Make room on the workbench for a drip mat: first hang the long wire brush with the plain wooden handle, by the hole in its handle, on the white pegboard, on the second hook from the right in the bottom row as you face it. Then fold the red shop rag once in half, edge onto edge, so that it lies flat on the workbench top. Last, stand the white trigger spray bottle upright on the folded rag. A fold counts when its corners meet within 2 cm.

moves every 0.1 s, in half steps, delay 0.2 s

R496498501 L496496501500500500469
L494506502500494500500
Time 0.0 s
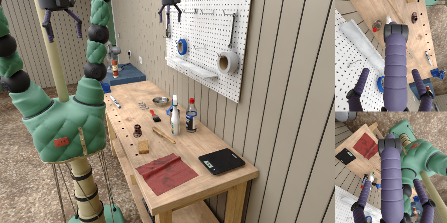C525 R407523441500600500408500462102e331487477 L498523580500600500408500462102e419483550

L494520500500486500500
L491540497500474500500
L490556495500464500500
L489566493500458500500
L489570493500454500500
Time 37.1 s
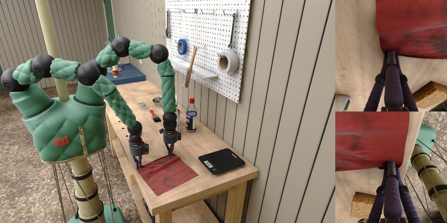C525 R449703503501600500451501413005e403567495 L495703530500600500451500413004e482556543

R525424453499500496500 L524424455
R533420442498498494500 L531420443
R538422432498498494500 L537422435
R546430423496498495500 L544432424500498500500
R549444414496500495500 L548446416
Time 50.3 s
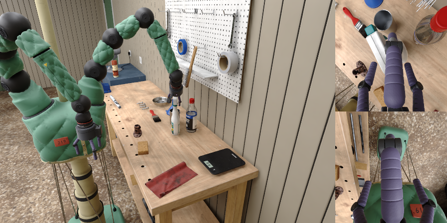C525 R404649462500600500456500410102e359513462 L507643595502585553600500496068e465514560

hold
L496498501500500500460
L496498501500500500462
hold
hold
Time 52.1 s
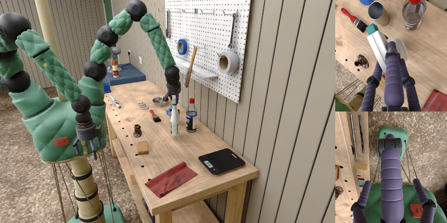C525 R404650462500600500456500410102e359513462 L504633573509585552598500483036e457505551

R496498501 L483482369500524500500
L484484367500524500500
L484486367500524500500
L486492366498524501500
L487494368498524501500
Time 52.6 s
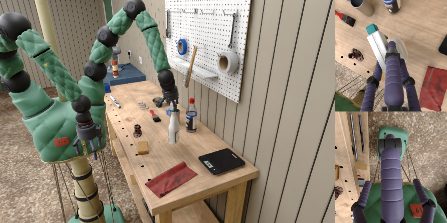C525 R404650462500600500456500410102e359513462 L501630544519585550594500465036e456503542

L489496367500522500500
L489496367500522500500
L488498366499524498500
L488498366498524499500
L487498368500524500500
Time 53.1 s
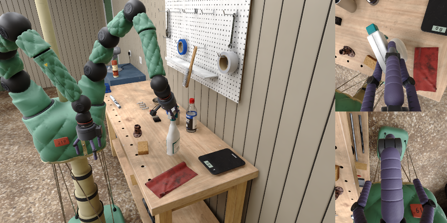C525 R404650462500600500456500410102e359513462 L499630515526585546586501449036e457505529

L488498370500524500500
L490508378499522498500
L490520392499520498500
L492534425500514500500
L494538460
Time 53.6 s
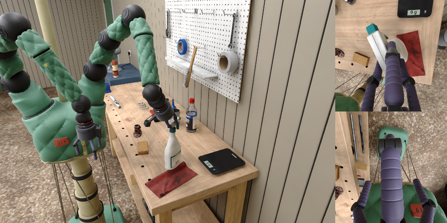C525 R404650462500600500456500410102e359513462 L497632486534585540576500435036e457510513

L497528489
hold
hold
hold
hold
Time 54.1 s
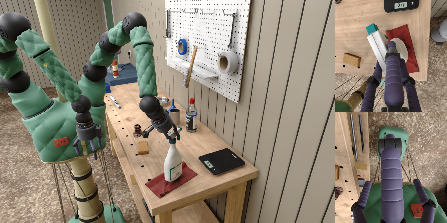C525 R404650462500600500456500410102e359513462 L496639476537585538572500430036e459517505

hold
L496496501
L496502501
L496506501
L496506501
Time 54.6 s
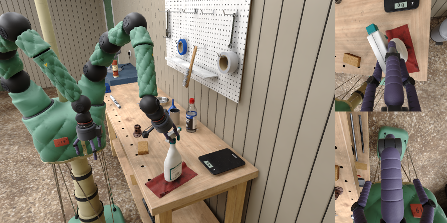C525 R404650462500600500456500410102e359513462 L496640476537585538572500430036e459517504

L496506501
L496506501
L496506501
L496506501
L496492501
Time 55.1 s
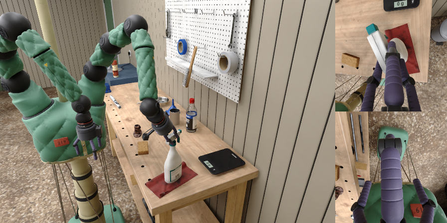C525 R404650462500600500456500410102e359513462 L496643476537585538572500430036e460519503

hold
hold
hold
hold
hold
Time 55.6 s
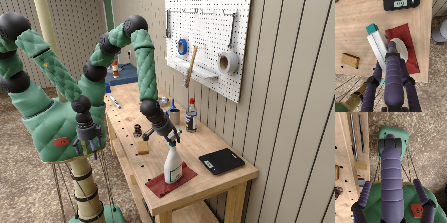C525 R404650462500600500456500410102e359513462 L496643476537585538572500430036e460520503

L496496501499500498538
hold
L496496501
hold
hold
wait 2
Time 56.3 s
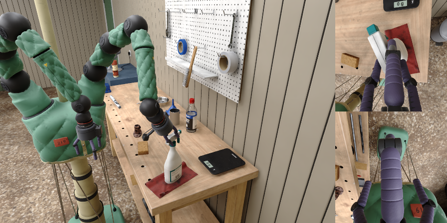C525 R404650462500600500456500410102e359513462 L496643476537585538572500430051e460520503

hold
hold
L490482495
L481462487
L469434474
L457412467502500499528
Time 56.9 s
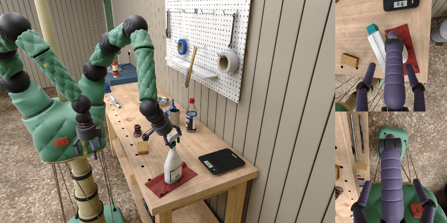C525 R404650462500600500456500410102e359513462 L496643476537585538572500430074e460519503

L439406479
L421410501
L411428529
L406444549
L418460552
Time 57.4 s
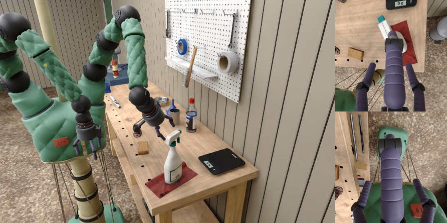C525 R404650462500600500456500410102e359513462 L486626472538585538572500430074e451509506

L434472545
L457482530
L477492515501500502500
hold
hold
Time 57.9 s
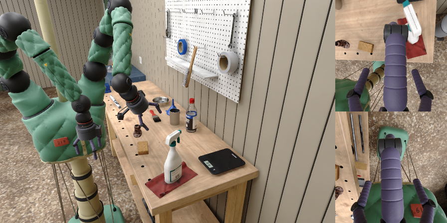C525 R404650462500600500456500410102e359513462 L470618481538585538572499430102e443500515

hold
hold
hold
hold
hold
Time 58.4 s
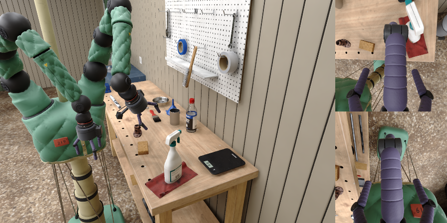C525 R404650462500600500456500410102e359513462 L470618481537585538572500430102e443500516

hold
hold
hold
hold
hold
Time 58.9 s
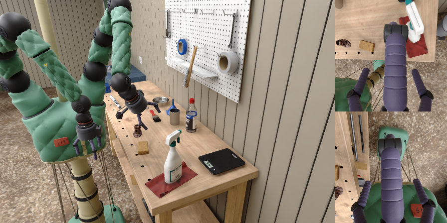C525 R404650462500600500456500410102e359513462 L470618481537585538572500430102e443500516

done
